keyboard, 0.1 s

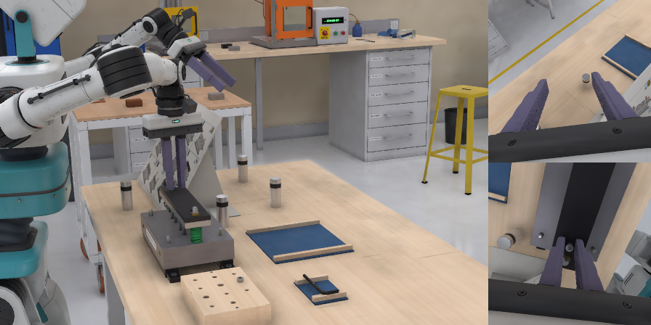R -172 492 1618, 1 100 -1, -90 0 -44, 17. L -58 315 1952, 72 64 -26, -33 0 -94, 72. Base. Camera 636, -1 27 96, 100 3 0

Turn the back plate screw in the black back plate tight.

R> d1 w1 q12
